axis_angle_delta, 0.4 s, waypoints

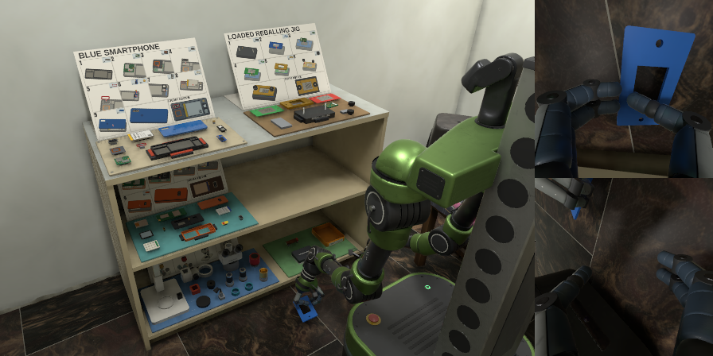R 408 -31 104, -10 61 -79, 45 -68 -58, 81, tips 0 -49 146, 12 49 147, -12 49 147. L 460 147 47, -13 -13 -98, 26 95 -16, 6, tips 0 12 129, 12 -11 130, -12 -11 130. Base. Camera -451 922 1365, 73 -45 -52, -53 -85 0

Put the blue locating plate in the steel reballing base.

right gripper: 8.1; thumb: 0.0 0.0 0.0; index: 0.0 0.0 0.0; middle: 0.0 0.0 0.0
left position: -2.6 0.0 3.6; rotation: -0.79 0.47 0.40 29.4; gripper: 0.0; thumb: 0.0 -0.8 -0.6; index: 0.0 0.5 -0.2; middle: 0.0 0.4 -0.1
base: 0.0 0.0 0.0
